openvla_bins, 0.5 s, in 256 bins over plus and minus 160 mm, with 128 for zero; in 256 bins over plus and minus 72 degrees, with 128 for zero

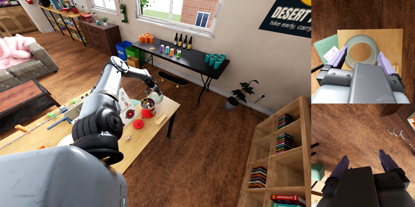R 476 649 422, 0 64 77, 18 76 -63, 94. L 8 -118 1054, 35 37 86, 63 59 -50, 94. Base. Head 80 50. Camera 868, 0 -64 -77

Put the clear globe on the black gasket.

128 128 128 128 128 128 255 128 128 128 128 127 129 217 128 128 128 128 128
